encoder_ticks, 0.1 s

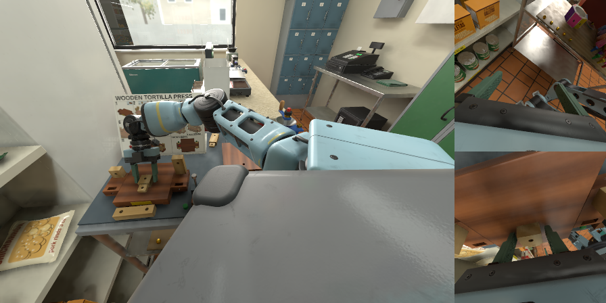R joints 115 39 -112 56 -48 81 70, 577 -301 887, -24 44 -87, -88 -47 0, 58. L joints 37 76 -97 132 -56 -30 -78, 188 209 717, 47 -57 -67, -63 -75 20, 110. Torso joints 428. Base. Head -66 40. Camera 136 -78 1347, 31 -70 -64, -92 -40 0
3356,2491,771,2684,1507,2975,2844,58,2467,2908,943,3548,1412,1703,1158,110,428,0,0,2048,1293,2503

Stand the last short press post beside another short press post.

3353,2493,775,2683,1511,2974,2838,18,2467,2907,943,3548,1412,1703,1158,110,428,0,0,2048,1293,2503
